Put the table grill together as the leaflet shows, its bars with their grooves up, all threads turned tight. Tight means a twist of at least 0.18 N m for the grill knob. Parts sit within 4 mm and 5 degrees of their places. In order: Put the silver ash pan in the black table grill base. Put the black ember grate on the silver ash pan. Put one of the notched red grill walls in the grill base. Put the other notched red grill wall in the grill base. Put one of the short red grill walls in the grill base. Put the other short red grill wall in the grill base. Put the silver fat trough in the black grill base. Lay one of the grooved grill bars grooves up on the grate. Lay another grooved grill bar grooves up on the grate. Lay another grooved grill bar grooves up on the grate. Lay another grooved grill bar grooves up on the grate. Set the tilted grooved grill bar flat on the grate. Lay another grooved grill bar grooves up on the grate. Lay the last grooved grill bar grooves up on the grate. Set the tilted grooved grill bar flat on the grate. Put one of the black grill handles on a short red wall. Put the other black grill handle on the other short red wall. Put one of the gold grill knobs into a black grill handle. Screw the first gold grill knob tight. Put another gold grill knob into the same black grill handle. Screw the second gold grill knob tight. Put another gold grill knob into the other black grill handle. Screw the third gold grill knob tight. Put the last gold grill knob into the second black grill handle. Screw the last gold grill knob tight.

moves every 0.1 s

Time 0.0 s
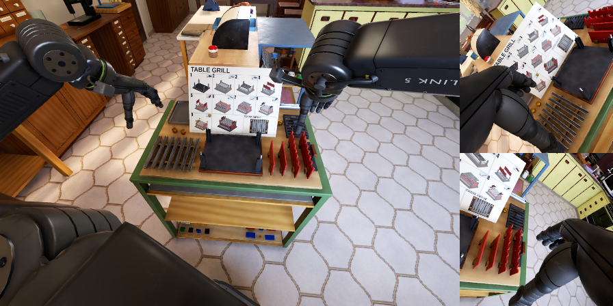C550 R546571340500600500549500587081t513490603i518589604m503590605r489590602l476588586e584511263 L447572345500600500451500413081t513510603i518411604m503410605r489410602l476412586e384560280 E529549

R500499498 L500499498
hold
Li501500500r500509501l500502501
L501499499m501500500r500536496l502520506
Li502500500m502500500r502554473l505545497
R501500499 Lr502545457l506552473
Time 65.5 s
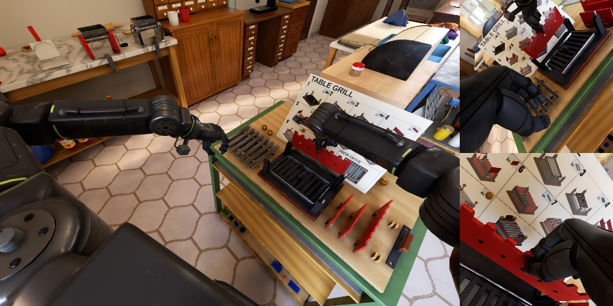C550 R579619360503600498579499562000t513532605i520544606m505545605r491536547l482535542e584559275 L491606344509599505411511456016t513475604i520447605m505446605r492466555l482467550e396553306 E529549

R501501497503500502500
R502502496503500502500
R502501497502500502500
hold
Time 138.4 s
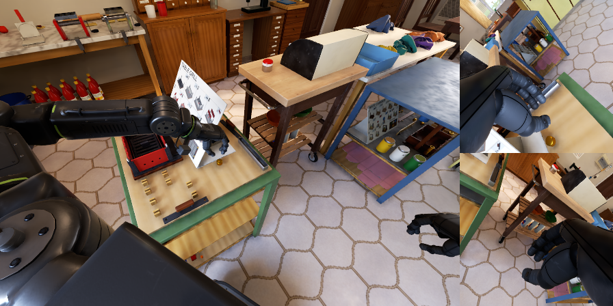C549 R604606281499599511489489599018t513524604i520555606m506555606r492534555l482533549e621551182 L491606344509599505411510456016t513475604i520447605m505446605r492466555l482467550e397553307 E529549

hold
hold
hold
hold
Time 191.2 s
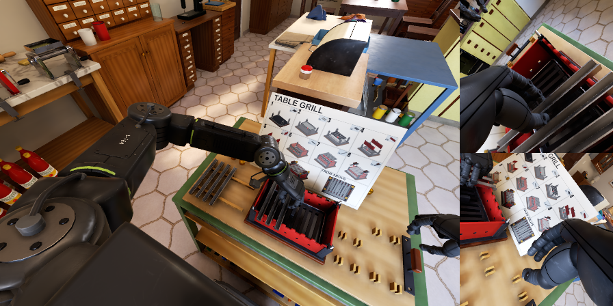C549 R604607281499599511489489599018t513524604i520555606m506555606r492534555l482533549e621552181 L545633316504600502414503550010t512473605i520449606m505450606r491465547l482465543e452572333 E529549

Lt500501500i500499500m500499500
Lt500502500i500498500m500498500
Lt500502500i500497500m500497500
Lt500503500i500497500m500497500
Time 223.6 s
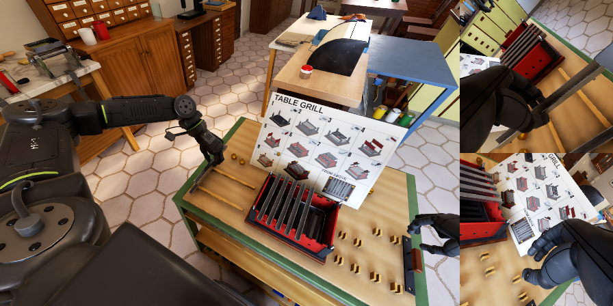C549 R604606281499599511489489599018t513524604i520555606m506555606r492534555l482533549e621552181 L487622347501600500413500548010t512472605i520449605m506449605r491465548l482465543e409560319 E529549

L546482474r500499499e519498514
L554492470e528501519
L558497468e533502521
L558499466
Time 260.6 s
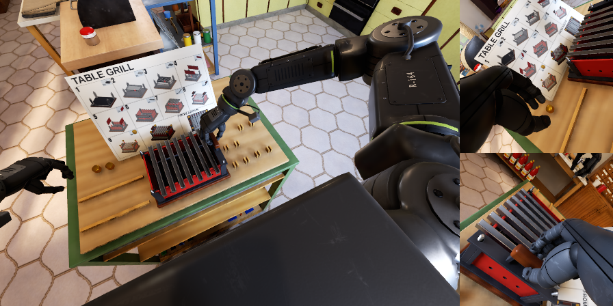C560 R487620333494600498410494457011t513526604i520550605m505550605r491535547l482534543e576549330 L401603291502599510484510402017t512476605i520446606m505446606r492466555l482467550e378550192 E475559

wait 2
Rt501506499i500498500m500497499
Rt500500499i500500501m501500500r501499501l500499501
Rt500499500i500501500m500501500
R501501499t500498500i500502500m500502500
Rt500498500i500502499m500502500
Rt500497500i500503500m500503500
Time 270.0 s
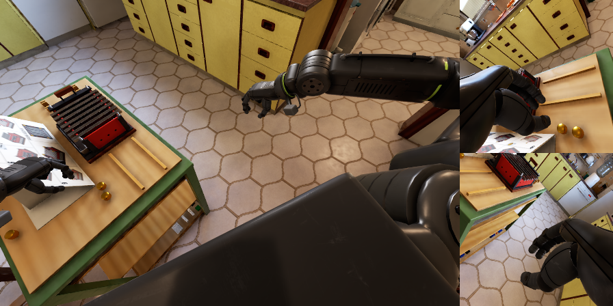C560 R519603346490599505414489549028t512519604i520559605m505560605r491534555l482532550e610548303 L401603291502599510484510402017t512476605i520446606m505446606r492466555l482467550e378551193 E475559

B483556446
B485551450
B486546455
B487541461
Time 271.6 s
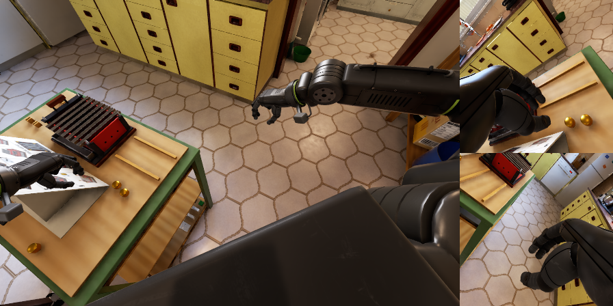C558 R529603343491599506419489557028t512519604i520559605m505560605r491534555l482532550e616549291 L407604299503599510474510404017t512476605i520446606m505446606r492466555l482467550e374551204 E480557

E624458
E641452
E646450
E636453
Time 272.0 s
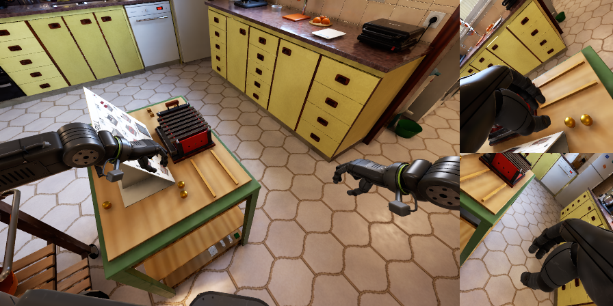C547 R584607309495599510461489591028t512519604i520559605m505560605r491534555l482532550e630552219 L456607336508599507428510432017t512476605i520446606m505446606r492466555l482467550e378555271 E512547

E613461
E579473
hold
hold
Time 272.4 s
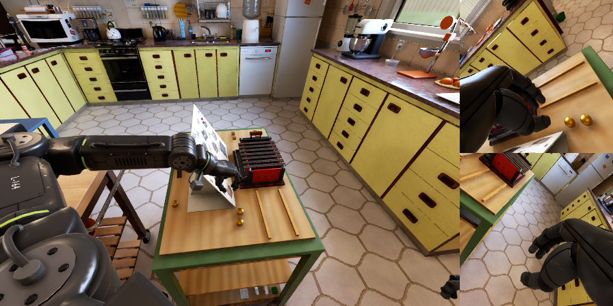C539 R608610269500599511499489599028t512519604i520559605m505560605r491534555l482532550e616555168 L502610343510599503407510465017t512476605i520446606m505446606r492466555l482467550e405558315 E535539

hold
hold
hold
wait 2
L499483499t500504500i500496500m500495500
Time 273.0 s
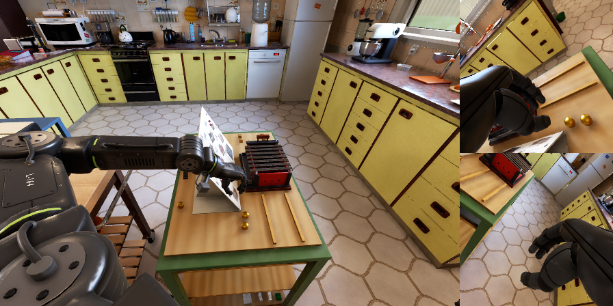C539 R609610267500599511502489599028t512519604i520559605m505560605r491534555l482532550e615556165 L504611343510599503406510468017t512476605i520446606m505446606r492466555l482467550e406558317 E536538

L499465499t500510500i500490500m500490500
L500447499t500515500i500485500m500485500
L499440500t500518500i500483500m500483500
L495438504500498500500t500518500i500482500m500482500
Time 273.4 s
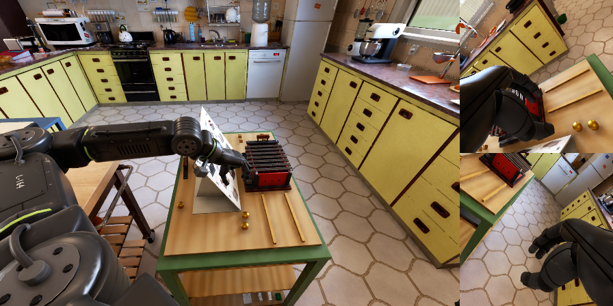C539 R609610267500599511502489599028t512519604i520559605m505560605r491534555l482532550e615556166 L504595343510599503406510467045t512489605i520432606m505432606r492466555l482467550e406556316 E536538

L489443510500495500500t500516500i500485500m500485500
L477462523499489500500i500491499
L465483535499484501500
L457500543499481501500
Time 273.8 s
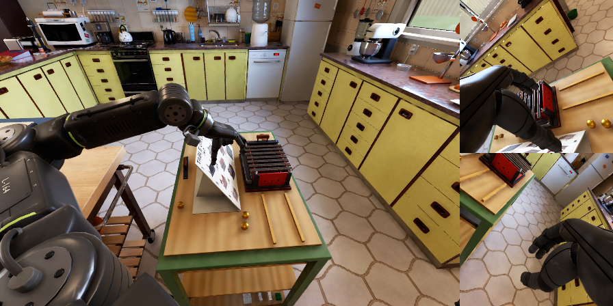C539 R609610267500599511502489599028t512519604i520559605m505560605r491534555l482532550e615556166 L497580350510599503410510457075t512505605i520417605m505417606r492466555l482467550e403554314 E536538

L455507545499479501500
L455510546500479501500
L455511546500479501500
L454511546500479501500
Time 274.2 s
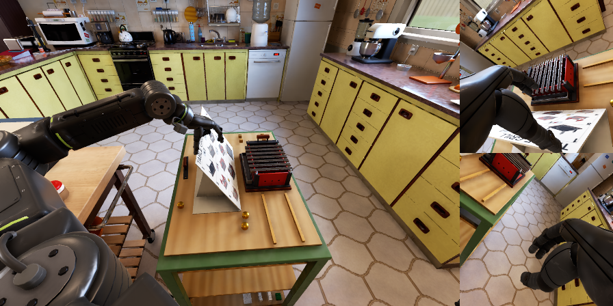C539 R609610267500599511502489599028t512519604i520559605m505560605r491534555l482532550e615556165 L482583366508600504424509436076t512505605i520417605m505417606r492466555l482467550e400554309 E536538

L454511546500479501500
L454511546500479502500
L455511546500478502500
L455511546500478502500
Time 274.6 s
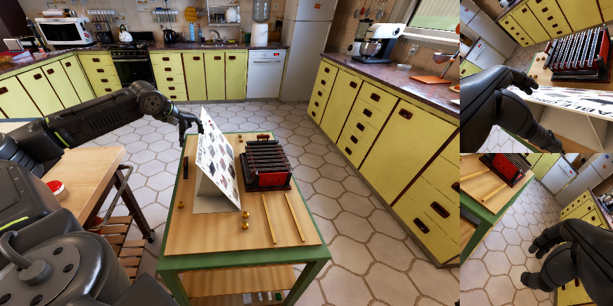C539 R609610267500599511502489599028t512519604i520559605m505560605r491534555l482532550e615556165 L466587383506600504442507419076t512505605i520417605m505417606r492466555l482467550e399554308 E536538

L455511546500478501500
L455511546500479501500
L455511546500479501500
L454511546500479502500
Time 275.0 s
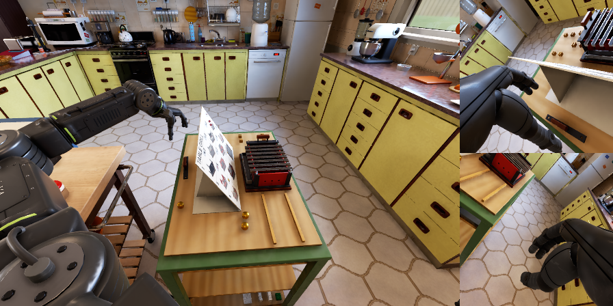C539 R609610267500599511502489599028t512519604i520559605m505560605r491534555l482532550e615556165 L450591399504600504465505407076t512505605i520417605m505417606r492466555l482467550e402555311 E536538

L455511546500479502500
Re500501501 L455511546500479502500e523501523
L456511546501478502500
L455510547501478502500
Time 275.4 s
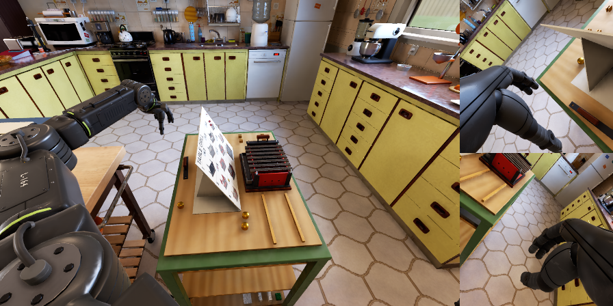C539 R609611266500599511502489599028t512519604i520559605m505560605r491534555l482532550e615556165 L434595416503600503489503401076t512505605i520417605m505417606r492466555l482467550e409556319 E536538

L458512545501479502500
L470524537500481502500
L486536526501484503500
L506547511501490503500
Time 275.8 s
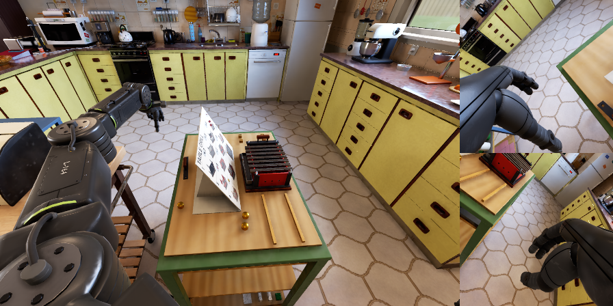C539 R609611266500599511502489599028t512519604i520559605m505560605r491534555l482532550e615556165 L422603429501600502513502401076t512505605i520417605m505417606r492466555l482467550e425558330 E536538

L521551498
L530554489
L533555485e497514498
L534554485
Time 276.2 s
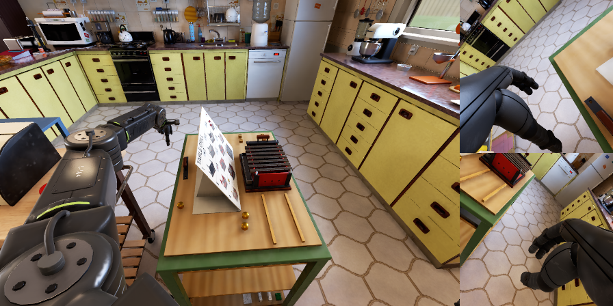C539 R609610266500599511502489599028t512519604i520559605m505560605r491534555l482532550e615556165 L431622428499600504517504401076t512505605i520417605m505417606r492466555l482467550e426564330 E536538

L535553486
L532549487
L528543488
L517527491
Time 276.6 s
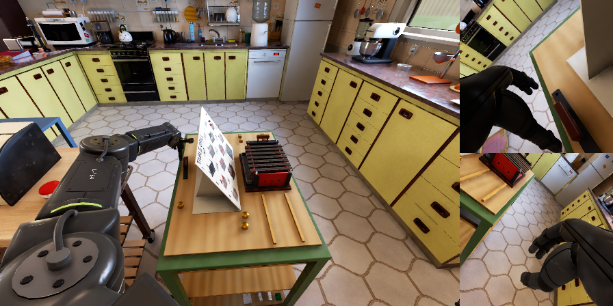C539 R609610266500599511502489599028t512519604i520559605m505560605r491534555l482532550e615556165 L442639424499600504517504402076t512505605i520417605m505417606r492466555l482467550e429570330 E536538

hold
hold
hold
L500499499
L500500499
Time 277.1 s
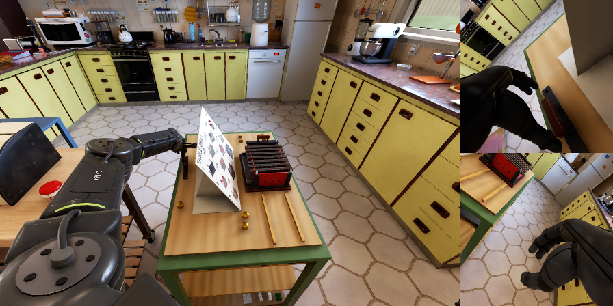C539 R609610266500599511502489599028t512519604i520559605m505560605r491534555l482532550e615556165 L444643423499600504517504401076t512505605i520417605m505417606r492466555l482467550e430571331 E536538

L499506500
L498511501500500499500
L498515501
L499516500
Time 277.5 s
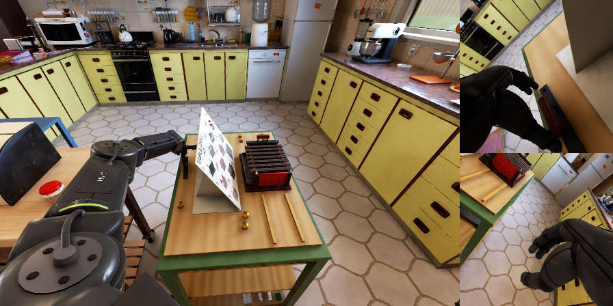C539 R609610266500599511502489599028t512519604i520559605m505560605r491534555l482532550e615556165 L444646423500600503517503401076t512505605i520417605m505417606r492466555l482467550e432573331 E536538

L500514499
L500511499
L500507499
L500504499
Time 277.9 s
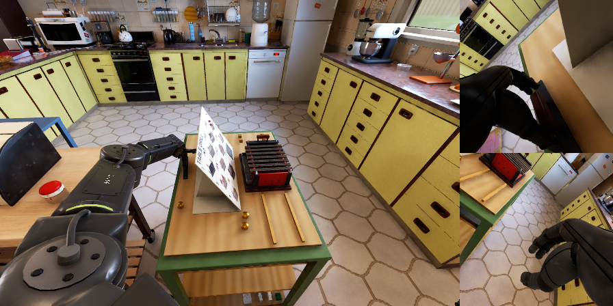C539 R609610266500599511502489599028t512519604i520559605m505560605r491534555l482532550e615556165 L444651423500600503517503401076t512505605i520417605m505417606r492466555l482467550e435576331 E536538

hold
hold
hold
Lt500498499i500504500m500502499
Lt500496499i500506500m500504499
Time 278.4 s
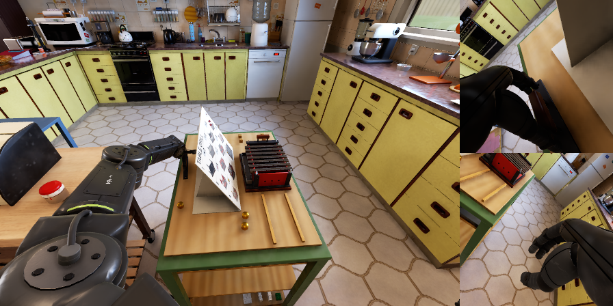C539 R609610266500599511502489599028t512519604i520559605m505560605r491534555l482532550e615556165 L444651423500600504517503401075t512505605i520418605m505417606r492466555l482467550e435577331 E536538

Lt500496500m500504500
Lt500495500i500506500m500505500
Lt500494500i500506500m500505500
Li500506500m500505500
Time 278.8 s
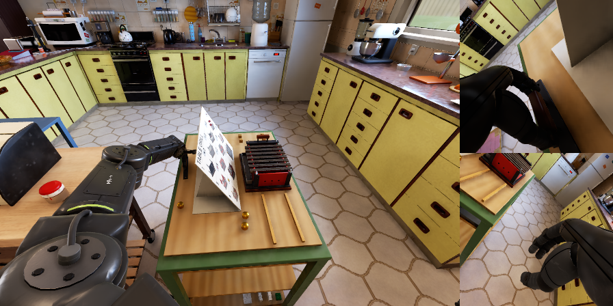C539 R609610266500599511502489599028t512519604i520559605m505560605r491534555l482532550e615556165 L444651423500600504517503401063t512499604i520425605m505423605r492466555l482467550e435577331 E536538

Lt500501500i500501500m500505500
Lt500501500m500505500
Lt500493500i500503500m500501500
L500499498t501486501i500505501m500502500r500499499l500500498
Lt501483500i500507500m500503499r500500497l501500498
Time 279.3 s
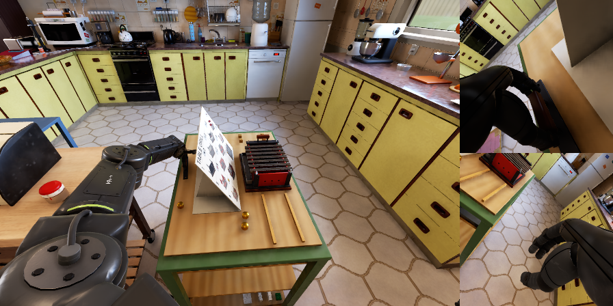C539 R609610266500599511502489599028t512519604i520559605m505560605r491534555l482532550e615556165 L444651423500600504517504401061t512499604i520426605m505425605r492466555l482467550e435577331 E536538

L500498499m500505499
L500497499t501486500i499508500m500506500r500500498l501500498
L500493499m500506500r500500498
L499488498r500500498l500500498
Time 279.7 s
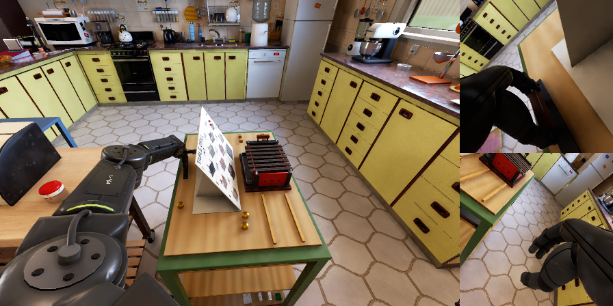C539 R609610266500599511502489599028t512519604i520559605m505560605r491534555l482532550e615556165 L444651423500600503517503401060t513497604i520425605m505425605r492466552l483467547e435576331 E536538

L497478492500502500500
L495469484500504500500t500487500r500500498l500500498
L493470470500511500500
L493477458500517500500
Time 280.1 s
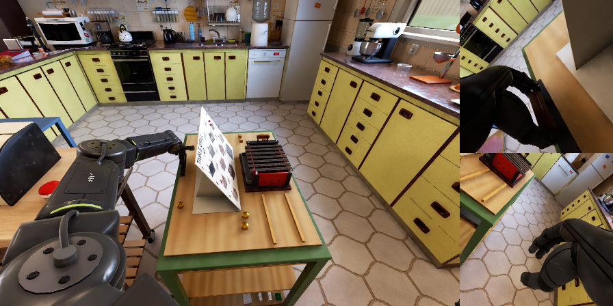C539 R609610266500599511502489599028t512519604i520559605m505560605r491534555l482532550e614556165 L442643419499600504512504401059t512498604i520426605m505425605r492466550l482467545e424570328 E536538

L493484450500522499500i500508500r500499498l500499499
L494488447499523499500
L494490447499524499500
L494490447499524499500
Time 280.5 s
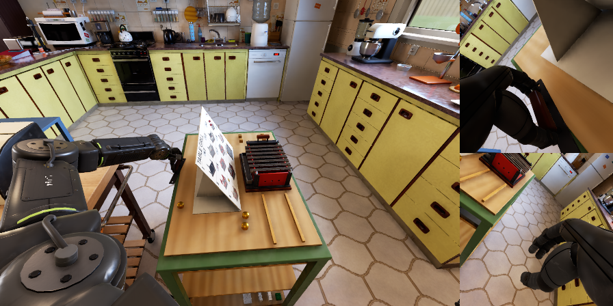C539 R609610266500599511502489599028t512519604i520559605m505560605r491534555l482532550e615556165 L440638402500600504485504401059t512498604i520426605m505425605r492466548l482466544e407562316 E536538

L494490448499524499500r500499499l500499499
L495490448499524499500
L497490448499524500500e476484467
Re501498501 L499490448499524499500e480487466
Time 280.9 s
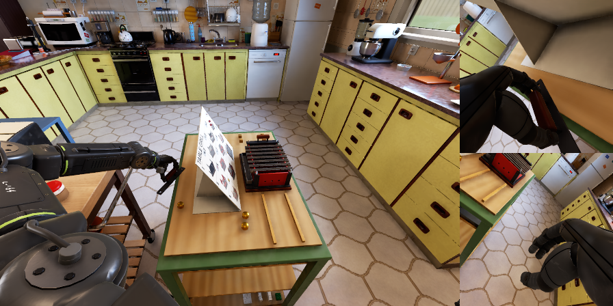C539 R609610266500599511502489599028t512519604i520559605m505560605r491534555l482532550e615556165 L438635384501600504457504410059t512498604i520426605m505425605r492465547l482465543e397555305 E536538

L502489449499524499500
L505489450499524499500
L509490452499524499500
L513489453500524499500
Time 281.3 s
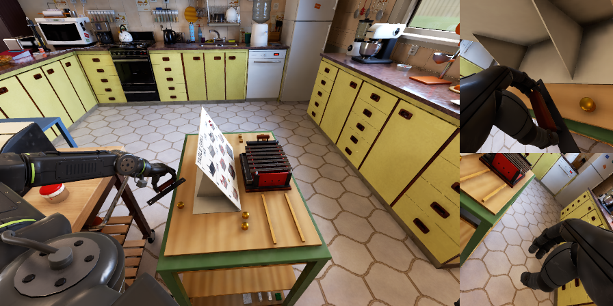C539 R609610267500599511502489599028t512519604i520559605m505560605r491534555l482532550e615556166 L440632367502600503433504425059t512498604i520426605m505425605r492465547l482465543e391551294 E536538

L516488453500524499500
L518488453499524500500
L520487454499524500500
L522488455499524499500
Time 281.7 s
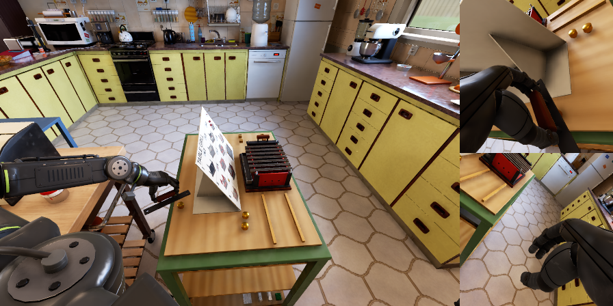C539 R609610267500599511502489599028t512519604i520559605m505560605r491534555l482532550e615556166 L446628351502600502415503447059t512498604i520426605m505425605r492465547l482465543e388550285 E536538

L526487455499524499500
L530487457499524499500
L541485462500522500500
L551484470500519499500t502487500i499508500r499499500e506502519
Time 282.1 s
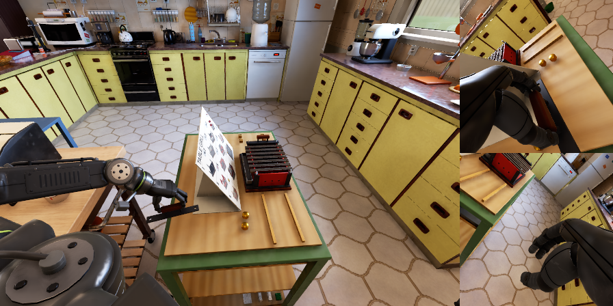C539 R609610267500599511502489599028t512519604i520559605m505560605r491534555l482532550e615556166 L456624337503600501404504473059t512498604i520426605m505425605r492465547l482465543e387549283 E536538

L560485481499514500500e511508534
L565486491499509499500e518513546
L567487498499505499500
L567487502500504499500
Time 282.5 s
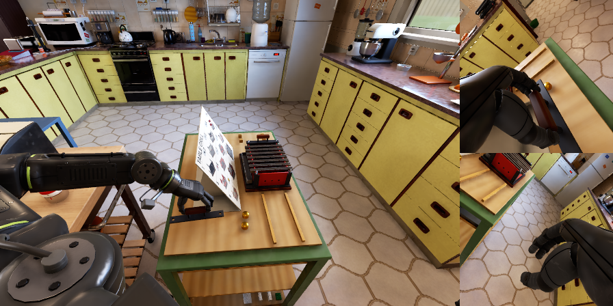C539 R609610267500599511502489599028t512519604i520559605m505560605r491534555l482532550e615556166 L478619332503600500401503486060t513498604i520426605m505425605r491464547l482465543e392552297 E536538

L567487504
L566487506501503499500
L565488512t499486500
L563489520501502499500
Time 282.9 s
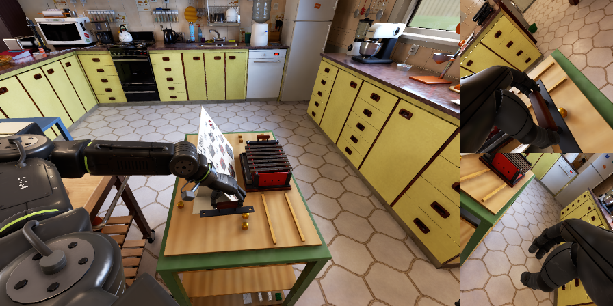C539 R609610267500599511502489599028t512519604i520559605m505560605r491534555l482532550e615556165 L501615335503600500401503490059t513498604i520426605m505425605r491464547l482465543e406559316 E536538

L559492530500502499500
L553493538e553507536
L546495547
L540497553
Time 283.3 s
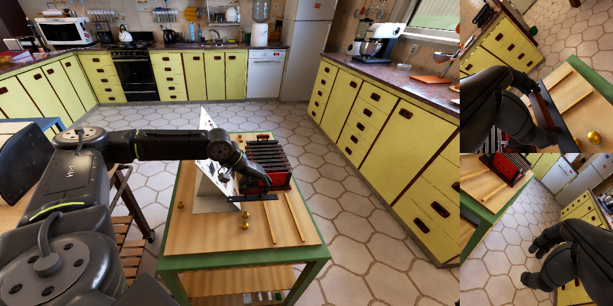C539 R609610266500599511502489599028t512519604i520559605m505560605r491534555l482532550e614556165 L521612347504600499400503492059t512498604i520426605m505425605r491464547l482465543e424562329 E536538

L536499556
L535499558
L534499559
L534499559502500500500
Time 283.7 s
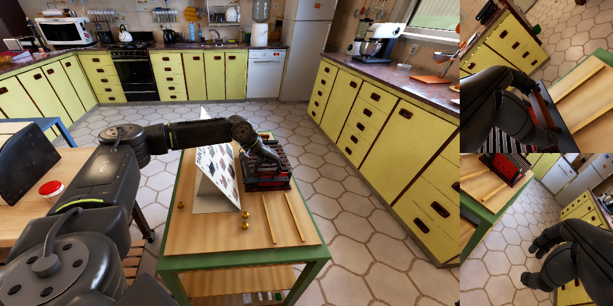C539 R609610266500599511502489599028t512519604i520559605m505560605r491534555l482532550e614556165 L534612367504600498400503492059t512498604i520426605m505425605r491464547l482465543e442565336 E536538

L532503556
L529508551
L520519538e553508499
L511526524t502487500
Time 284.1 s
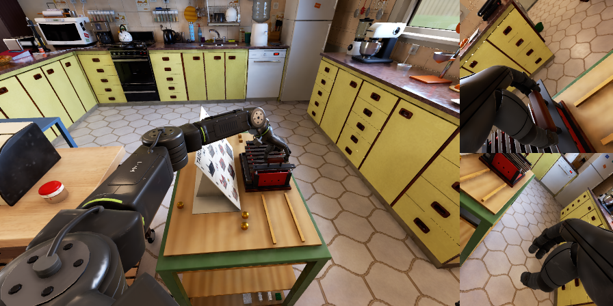C539 R609610266500599511502489599028t512519604i520559605m505560605r491534555l482532550e614556165 L544615385503600499400503493059t512498604i520426605m505425605r491464547l482465543e463568338 E536538

L502522511
hold
hold
hold
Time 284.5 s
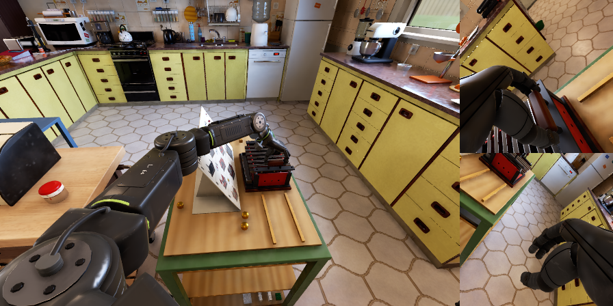C539 R609610266500599511502489599028t512519604i520559605m505560605r491534555l482532550e614556165 L545621388503600500400503492060t513498604i520426605m505425605r491464547l482465543e468570337 E536538

L499499500
hold
hold
L500500500
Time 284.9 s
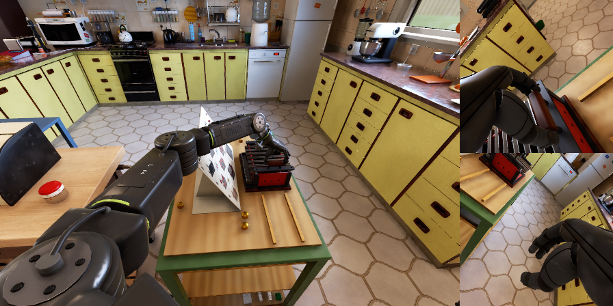C539 R609610266500599511502489599028t512519604i520559605m505560605r491534555l482532550e614556165 L545621388503600500400503492060t513498604i520426605m505425605r491464547l482465543e468570337 E536538

L500501501499501500500
L500502501t500486500
L500502500
L500502499
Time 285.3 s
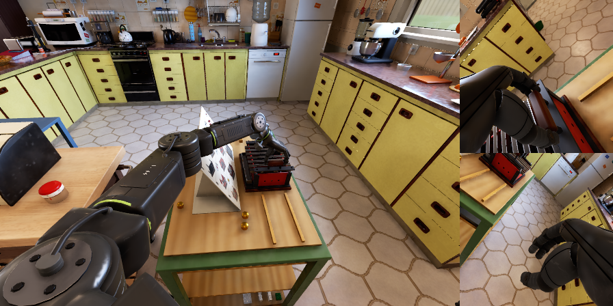C539 R609610266500599511502489599028t512519604i520559605m505560605r491534555l482532550e614556165 L546622389503600499400503493060t513498604i520426605m505425605r491464547l482465543e470570337 E536538

L499502499
L499503499
L499503499
L499503499
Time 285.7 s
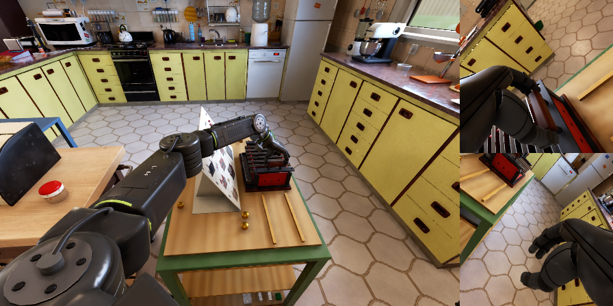C539 R609610266500599511502489599028t512519604i520559605m505560605r491534555l482532550e614556165 L546624389503600499400503493059t513498604i520426605m505425605r491464547l482465543e471571337 E536538

L499503499
hold
hold
hold
L499502499
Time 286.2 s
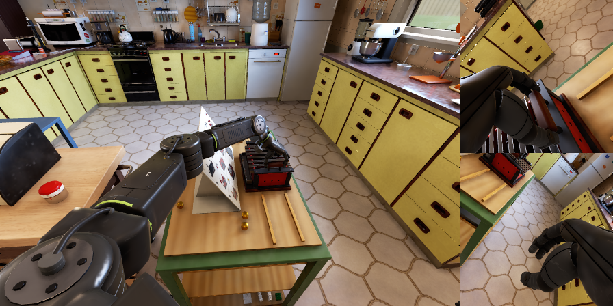C539 R609610266500599511502489599028t512519604i520559605m505560605r491534555l482532550e614556165 L546625389503600499400503493059t513498604i520426605m505425605r491464547l482465543e471572336 E536538

L499505499
L499506499
L499504499
L499502499
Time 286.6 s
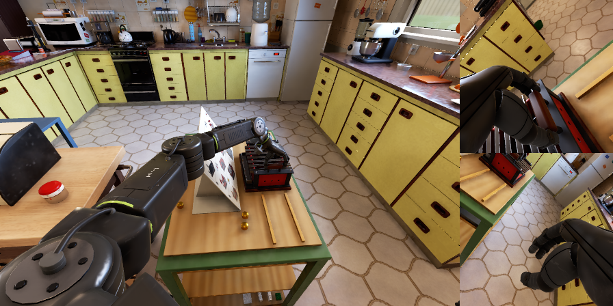C539 R609610266500599511502489599028t512519604i520559605m505560605r491534555l482532550e614556165 L546627389503600499400503493060t513498604i520426605m505425605r491464547l482465543e472573336 E536538

hold
hold
L499500499t499490500i500506500m500504499
Lt500497500i500502500m500501500
Lt500501500i500499500m500499500
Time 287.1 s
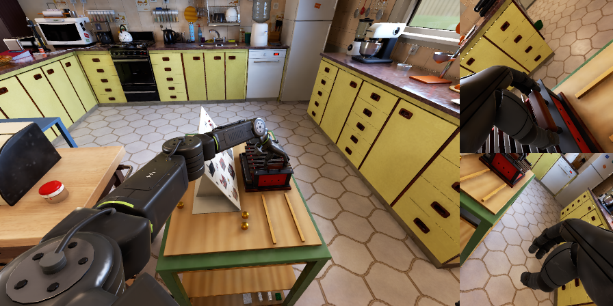C539 R609610266500599511502489599028t512519604i520559605m505560605r491534555l482532550e614556165 L546627389503600499400503493061t513499604i520425605m505425605r491464547l482465543e472573336 E536538

Lt500501500i500498500m500498500
Lt500501500i500498500m500498500
Lt500502500i500497500m500497500
Lt500505500i500494500m500494500r500501501l500500501
